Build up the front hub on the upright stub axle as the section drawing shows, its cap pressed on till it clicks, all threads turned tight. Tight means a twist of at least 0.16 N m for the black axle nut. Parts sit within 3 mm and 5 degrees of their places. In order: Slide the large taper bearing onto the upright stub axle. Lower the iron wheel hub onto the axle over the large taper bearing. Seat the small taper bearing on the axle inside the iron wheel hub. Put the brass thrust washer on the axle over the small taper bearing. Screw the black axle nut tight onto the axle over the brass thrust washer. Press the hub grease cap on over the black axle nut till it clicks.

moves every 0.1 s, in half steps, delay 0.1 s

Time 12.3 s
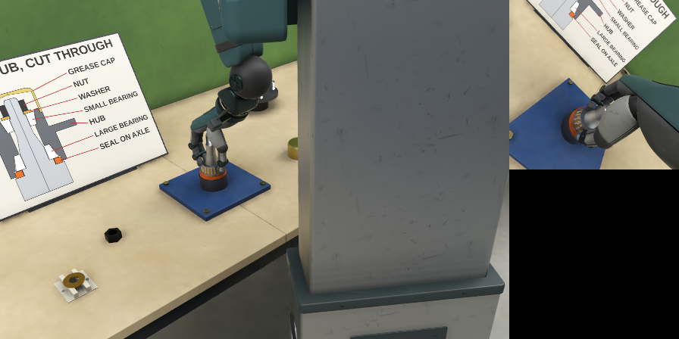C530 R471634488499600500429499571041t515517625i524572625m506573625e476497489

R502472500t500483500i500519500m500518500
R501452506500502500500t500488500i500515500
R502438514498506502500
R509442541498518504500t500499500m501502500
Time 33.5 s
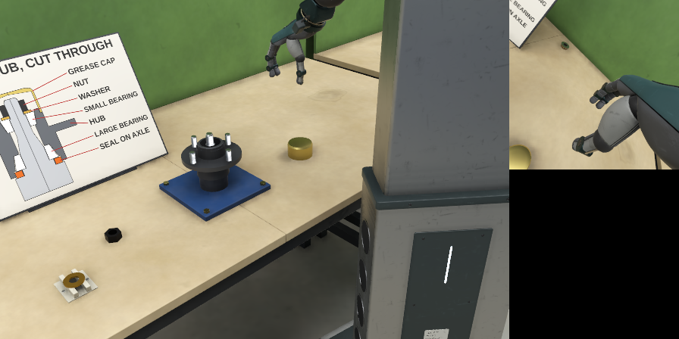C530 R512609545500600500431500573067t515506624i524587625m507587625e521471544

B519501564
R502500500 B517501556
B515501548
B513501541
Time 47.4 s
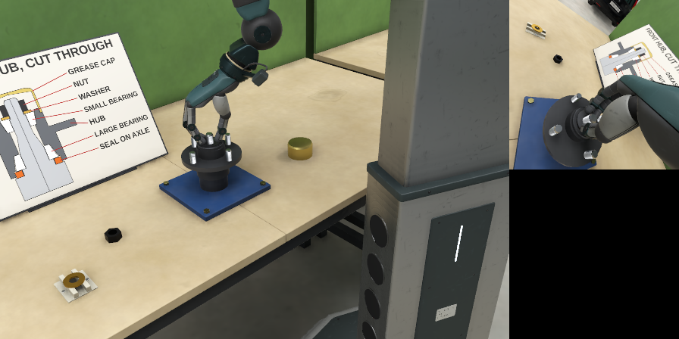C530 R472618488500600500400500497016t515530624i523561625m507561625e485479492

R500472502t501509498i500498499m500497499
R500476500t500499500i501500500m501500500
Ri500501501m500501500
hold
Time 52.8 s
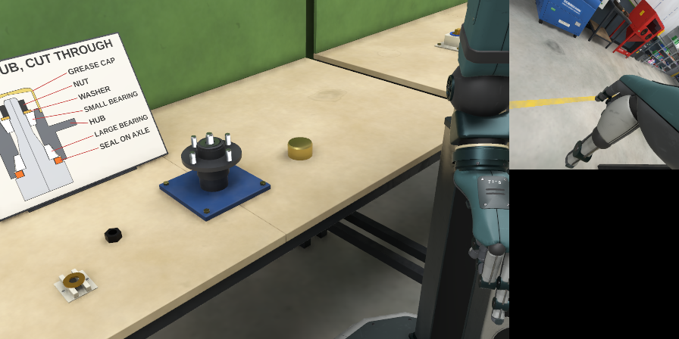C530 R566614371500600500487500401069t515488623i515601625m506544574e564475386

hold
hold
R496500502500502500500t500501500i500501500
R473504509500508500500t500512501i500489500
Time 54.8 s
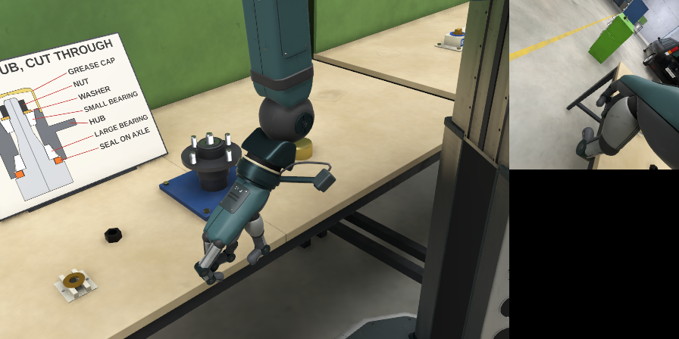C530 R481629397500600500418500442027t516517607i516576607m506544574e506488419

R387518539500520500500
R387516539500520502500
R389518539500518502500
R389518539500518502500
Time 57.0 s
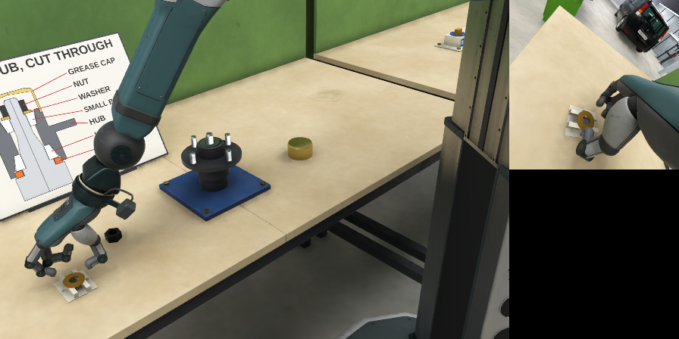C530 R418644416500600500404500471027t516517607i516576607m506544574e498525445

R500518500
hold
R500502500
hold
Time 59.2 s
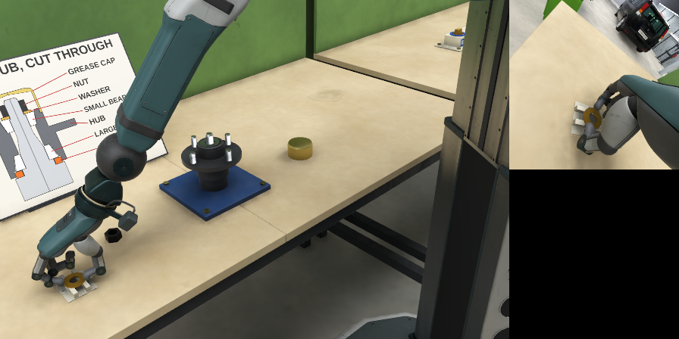C530 R418648416500600500404500471017t517524607i517568608m506544568e500528445

R502480502
R512470518500502500500m500501498
R528464538500504500500
R541460557500508500500
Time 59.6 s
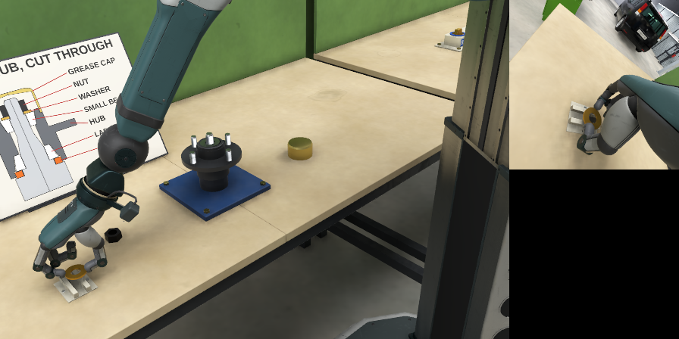C530 R421642419500600500404500472018t517523607i517568608m506545565e496517445

R554458571500510500500
R559456580500512498500
R561456582500512498500
R559456582500514498500
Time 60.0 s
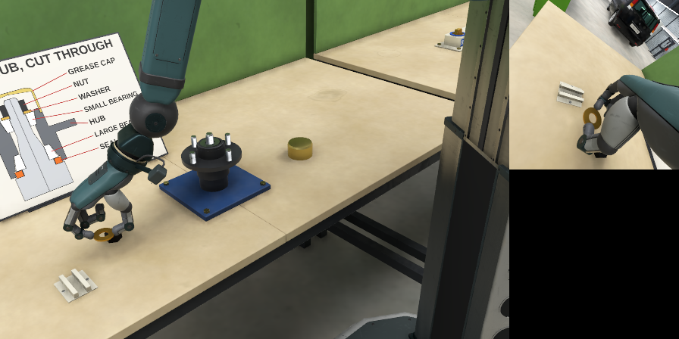C530 R431634432499600500402499479018t517523607i517568608m506545564e492503449

R559456582500514498500
R559456582500514498500
R558458584500516498500
R558458584500516500500
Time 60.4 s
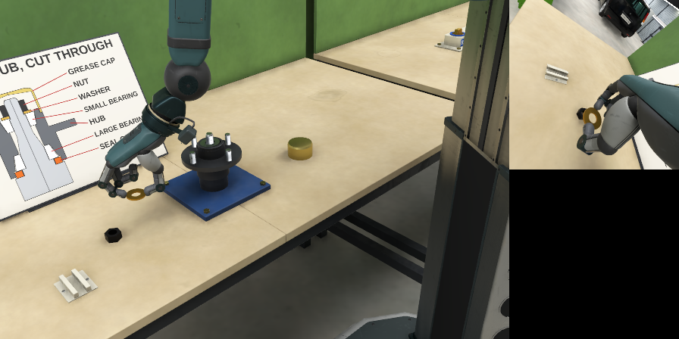C530 R443625449500600500401500489018t517523607i517568608m506545564e491488457

R558458584500516500500
R560458584500518498500
R560462584500520498500
R560466586500520500500
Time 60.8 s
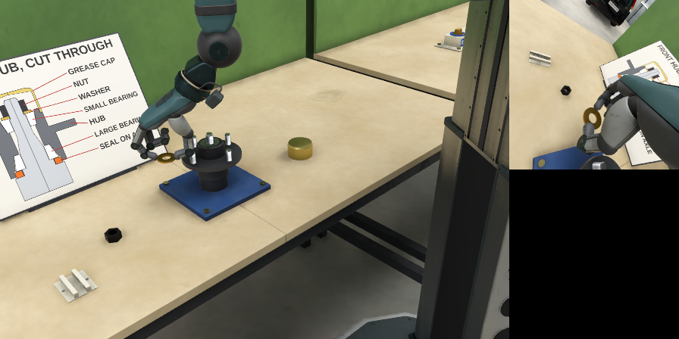C530 R455616465500600499400500501018t517523607i517568608m506545564e491477467

R560474586500522500500
R557486581500520498500
R552496573500520498500
R540510555500514498500
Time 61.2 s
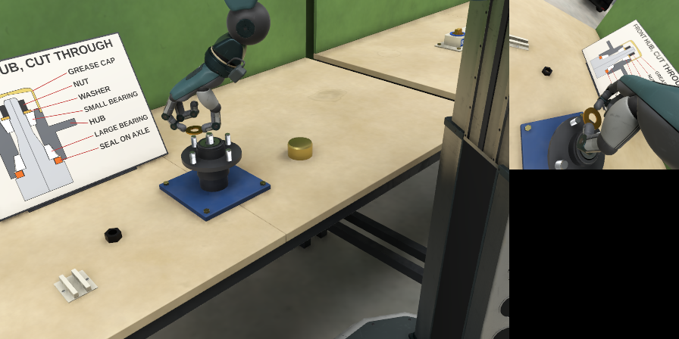C530 R467612482500600500401500516018t517523607i517568608m506545564e494471480

R526520537500510500500
R512516520
R503506508
hold
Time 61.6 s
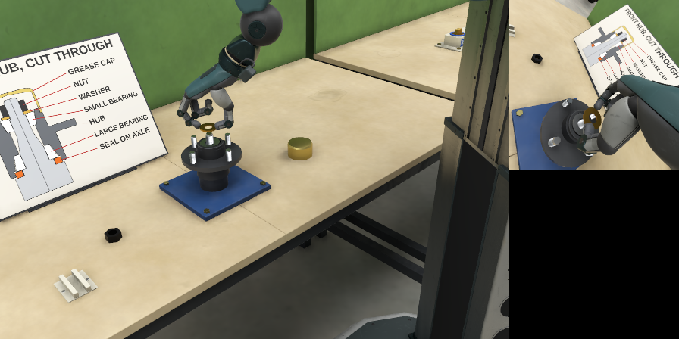C530 R471615488500600500403500523018t517523607i517568608m506545564e494474487

R502500500500500500500
hold
R500504502498504500500
R500508502496506502500
R502512502
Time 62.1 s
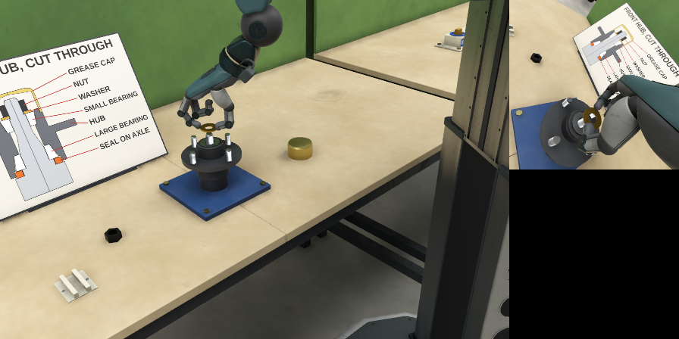C530 R472615488499600498403500525018t517523607i517568608m506545564e494475487

R500514500t499503498
R500518500
R500522500
R500522500
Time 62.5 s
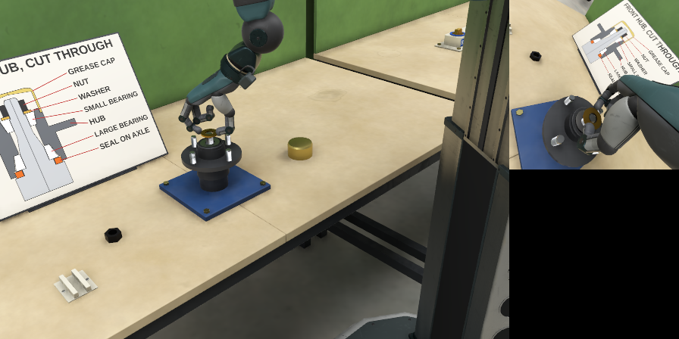C530 R472619488499600498403500526018t517524607i517568608m506545564e494478487

R500522500
hold
R500504500
hold
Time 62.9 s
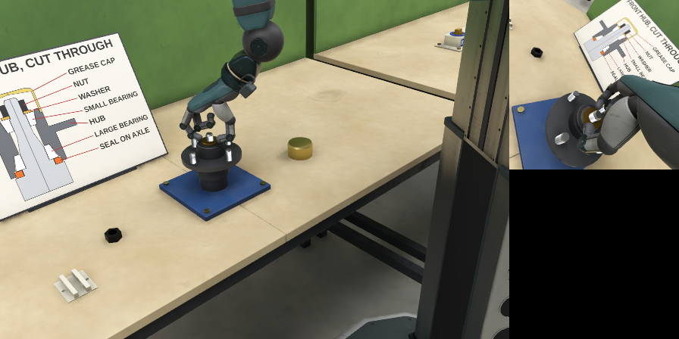C530 R472622488499600498403500525018t517524607i517568608m506545564e493482487

hold
Rt499502499i500497499
Rt500501500i500499500
Rt500498500i500502500
R500498500t500495501i500505500
R500488500t499494500i499508500m500499502
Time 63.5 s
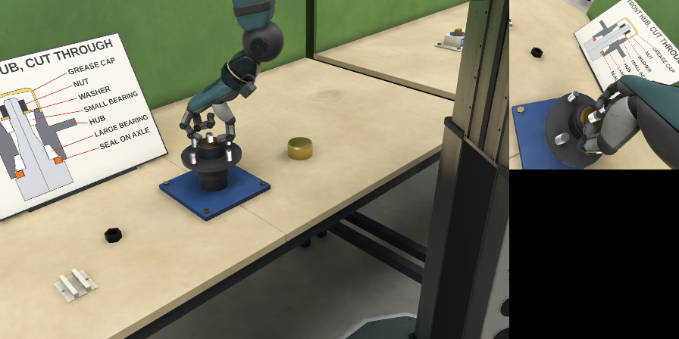C530 R472622488499600498403500525019t517523607i517569608m506545564e493482487

R500478500500498500500i499506499m500499505
R500462500502496498500m500499507
R500452500502496498500m500500506
R500454500502496498500m500500505
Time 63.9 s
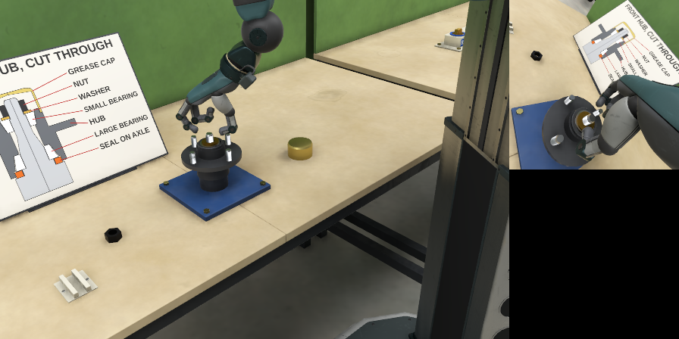C530 R472615488500600499403500524027t516518607i516576608m506543571e494474487

R500464500
R500480500
R500492500
hold
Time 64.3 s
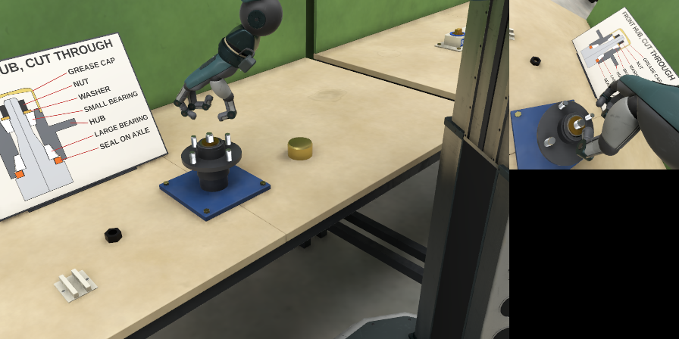C530 R472610488500600500403500523027t516518607i516576608m506543574e496469487

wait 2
Rt501499504i499503506
Rt501491512i498512514
Rt501481516i499522515
Rt498474511i501524508
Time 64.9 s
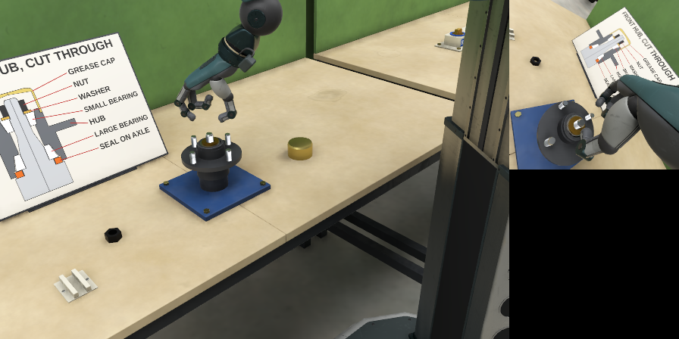C530 R472610488500600500403500523037t517512616i514586619m506543574e496469487

Rt499480504i501514502
Rt499490500i501506500
Rt499496499
hold
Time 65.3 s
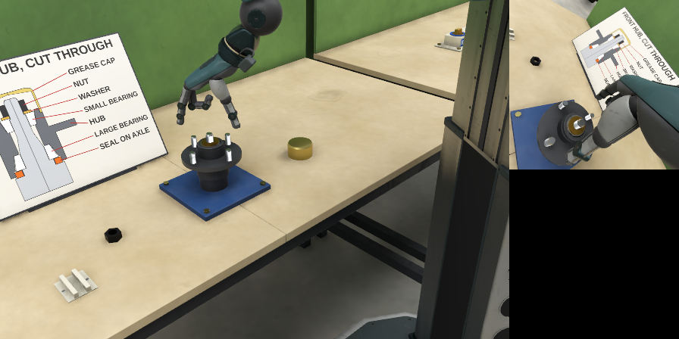C530 R472610488500600500403500523070t516489623i515605624m506543574e496469487

hold
R478500481500494500500t500512501i500489501
R456502460500488500500t500516502i500489502
R435506442500482500500t500515501i500487501
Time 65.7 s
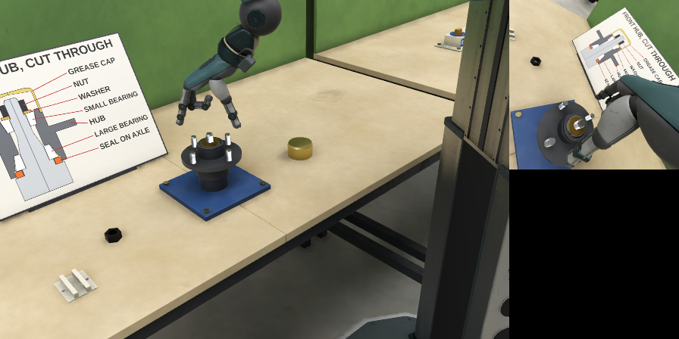C530 R470610487500600500402500521067t515491624i516602625m506543574e495469485

R424512430500480500500t500511500i500487500
R420522426500480500500t500510500i500489500
R420532426500482500500t500505500i500490500
R424542428500482502500t500504500i500498500
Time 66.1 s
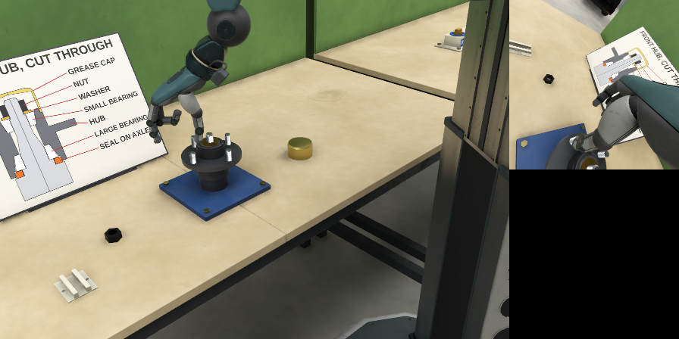C530 R456613474501600500400501508041t515508625i516585626m506543574e493472475

R426550429500484502500i500496500
R430560433500486502500t500503500
R435564438500488500500t500503500
R442562445500490500500i500497500
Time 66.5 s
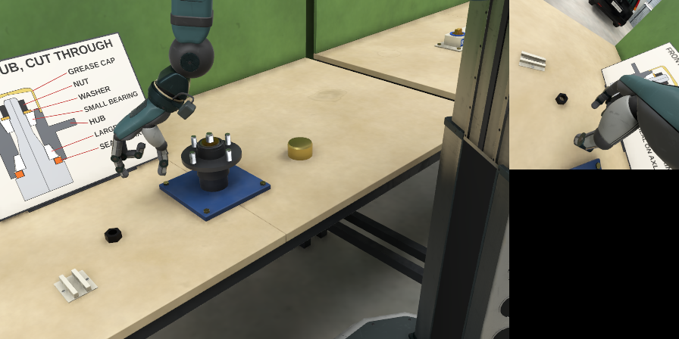C530 R439625459500600500400500495033t515513625i516579626m506543574e490489464

R447556451500492502500t500506499i500493499m500500497
R458546461500494502500t500501500i499500500m500500501
R471534470500496502500m500500501
R484516484i500504500
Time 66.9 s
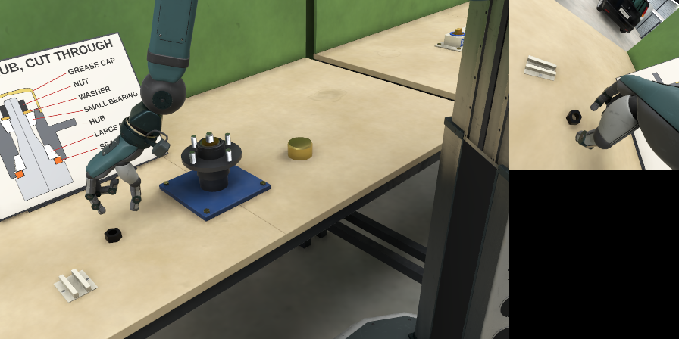C530 R429635449501600500401501490028t515516624i515576625m506543573e490502459

hold
R500500500
hold
hold
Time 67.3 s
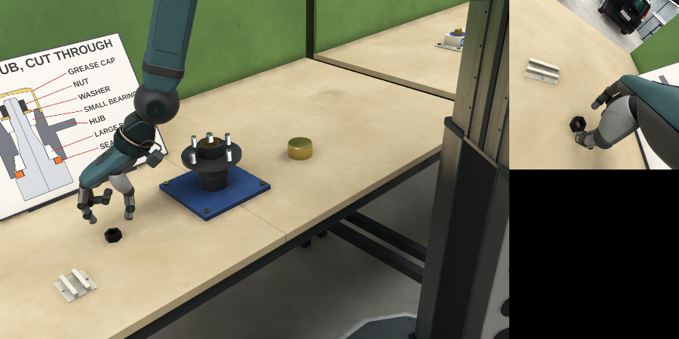C530 R428637448500600500401500489031t515515625i515579625m506543574e490503459

R500502500496506500500
R500504502492512501500
R500506502488516501500
R500506504488518501500
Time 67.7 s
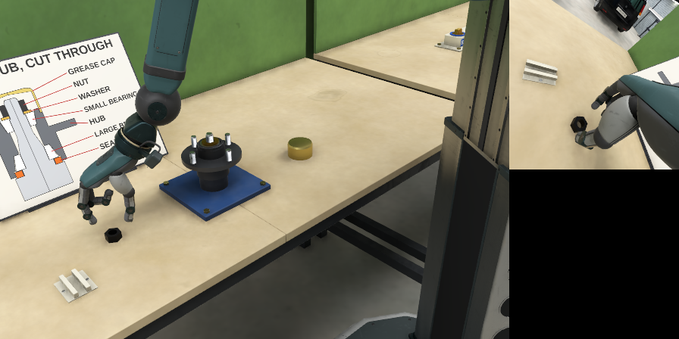C530 R428638448500600495400499496031t515515625i515579625m506543574e490504459

R498506504486520500500
R498508504486520502500
R500512502486518502500
R502514502488518501500
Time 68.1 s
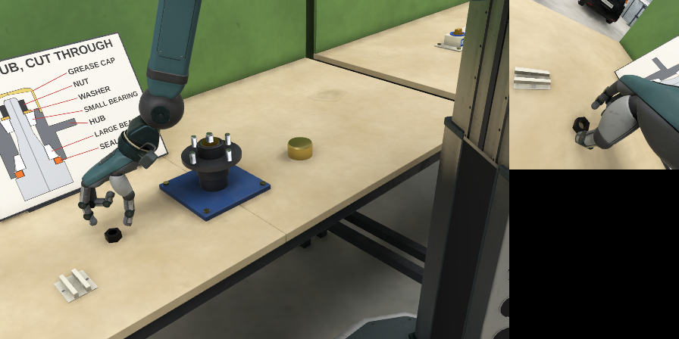C530 R427639448497599485400499510031t515515625i515579625m506543574e491507460

R500508502492512499500
hold
R500500500
hold
R500502500t500506500i500495500
R500514500496506502500
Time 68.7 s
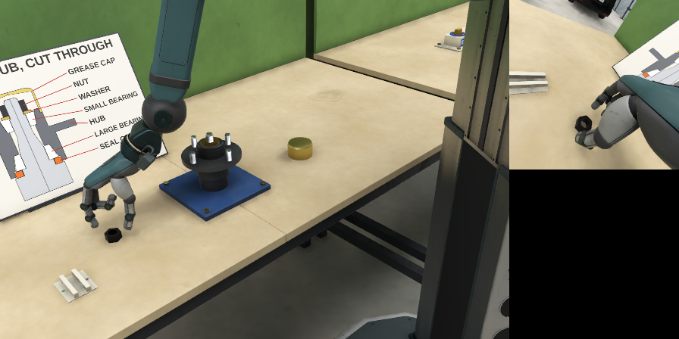C530 R427640448497598482401500515031t515515625i515579625m506543574e491508460

R500526502492512501500t500506500
R502528502t500505500i500496500
R500520500t500505500i500496500
R500512500t500505500i500496500
